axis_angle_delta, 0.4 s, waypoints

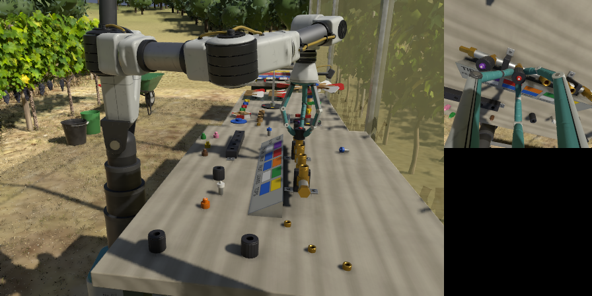R 582 -147 102, 0 0 -100, -35 -94 0, 25, tips 0 -17 199, 17 11 199, -17 10 199. Base. Camera 328 -1156 387, 2 95 -31, 100 -2 0

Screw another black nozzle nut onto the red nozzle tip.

position: 0.1 -0.1 0.0; rotation: -0.01 0.00 -1.00 50.5; gripper: 1.1; thumb: 0.0 2.1 -0.8; index: -3.3 -1.7 -1.5; middle: 3.1 -1.6 -1.4
